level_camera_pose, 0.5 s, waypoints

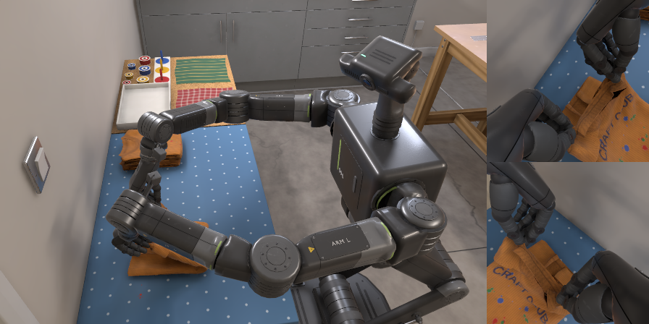R -224 782 702, 39 91 -13, -86 31 -40, 0, tips 12 47 122, 21 46 124, 4 58 127, -13 47 122, -27 49 110. L -222 783 581, 40 91 12, 84 -31 -44, 0, tips 17 -51 120, 17 -60 126, 4 -50 123, -12 -49 122, -28 -51 110. Base. Camera 1714, 1 66 75, 100 -2 0
R444696426539591487414531460000t500500500i500500500m500500500r500500500l500500500 L444696395540591512584469456000t500500500i500500500m500500500r500500500l500500500 B500500500

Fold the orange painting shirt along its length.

R445694425539591487414531460000t507528485i498485492m501487494r500501500 L445694395540591512584469456000t502481489i502523491m500505498
